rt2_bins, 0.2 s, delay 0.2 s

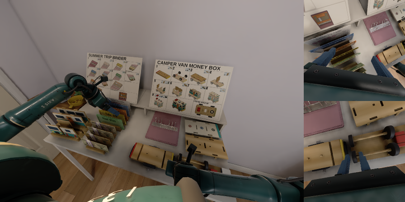R 328 -39 48, 46 -1 -89, -2 -100 1, 28. L 469 346 185, 38 -31 -87, -60 -80 2, 110. Base. Head 16 39. Camera 112 24 573, 75 22 -62, 28 -96 0

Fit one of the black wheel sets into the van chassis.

0 128 128 128 128 128 128 255 128 128 128 128 128 128 0 128 128 128 128 128
